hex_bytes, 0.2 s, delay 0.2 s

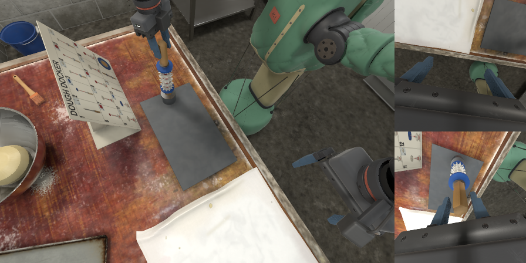R -76 429 440, 16 98 -10, 51 0 86, 42. L 274 358 17, 0 100 0, -43 0 90, 110. Camera 737, 7 93 36, 100 -8 0

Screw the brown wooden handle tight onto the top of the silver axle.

8037FF80F7BE8B72F59D58018037FE800800800000
